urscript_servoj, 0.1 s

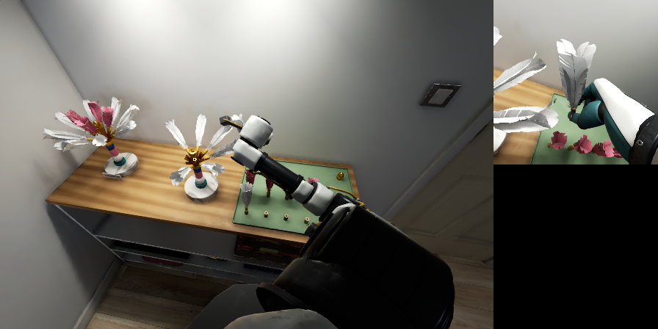R joints 3 43 112 5 -89 79, 441 -496 1038, 24 -1 -97, 39 -92 10, 0, tips 15 35 124, 16 57 126, 7 44 66, -10 42 59, -21 40 54. Torso joints 448. Base. Head -46 46. Camera 46 -64 1552, 49 -50 -72, -72 -70 0
servoj([0.0525, 0.7558, 1.9478, 0.0939, -1.5513, 1.3858])
rq_move(254)
set_thumb([0.015, 0.035, 0.124])
set_index([0.016, 0.057, 0.126])
set_middle([0.007, 0.044, 0.066])
set_ring([-0.010, 0.042, 0.059])
set_little([-0.021, 0.040, 0.054])
set_torso([0.448])
set_base([0.000, 0.000, 0.0000])
set_head([-0.7979, 0.8006])

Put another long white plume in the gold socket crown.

servoj([0.3355, 0.5734, 1.7833, -0.0464, -1.6499, 1.0761])
rq_move(255)
set_thumb([0.016, 0.045, 0.122])
set_index([0.017, 0.048, 0.122])
set_middle([0.007, 0.044, 0.065])
set_ring([-0.010, 0.043, 0.058])
set_little([-0.021, 0.041, 0.053])
set_base([0.000, 0.000, 0.0002])
